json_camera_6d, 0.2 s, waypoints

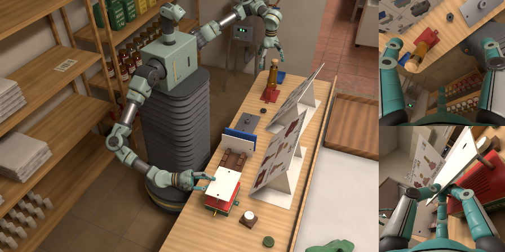R 105 246 1462, 99 1 -12, 7 75 66, 0, tips 0 -10 146, 5 4 146, -5 4 146. L 439 -374 1820, 5 74 67, -59 56 -58, 142, tips 0 82 147, 71 -41 147, -71 -41 147. Base. Camera 1278, -5 -74 -67
{"right": {"position": [0.105, 0.246, 1.462], "rotation": [-0.097, 0.667, -0.739, 0.067, 0.745, 0.663], "gripper": 0.000, "thumb": [0.000, -0.010, 0.146], "index": [0.005, 0.004, 0.146], "middle": [-0.005, 0.004, 0.146]}, "left": {"position": [0.439, -0.374, 1.820], "rotation": [0.806, 0.365, -0.467, -0.590, 0.562, -0.579], "gripper": 0.142, "thumb": [0.000, 0.082, 0.147], "index": [0.071, -0.041, 0.147], "middle": [-0.071, -0.041, 0.147]}, "base": [0.000, 0.000, 0.000]}

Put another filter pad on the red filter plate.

{"right": {"position": [0.106, 0.257, 1.473], "rotation": [-0.103, 0.666, -0.738, 0.075, 0.746, 0.662], "gripper": 0.036, "thumb": [0.000, 0.018, 0.128], "index": [-0.027, -0.016, 0.115], "middle": [0.025, -0.015, 0.116]}, "left": {"position": [0.439, -0.374, 1.820], "rotation": [0.805, 0.364, -0.468, -0.590, 0.562, -0.579], "gripper": 0.142, "thumb": [0.000, 0.082, 0.147], "index": [0.071, -0.041, 0.147], "middle": [-0.071, -0.041, 0.147]}, "base": [0.000, 0.000, 0.000]}
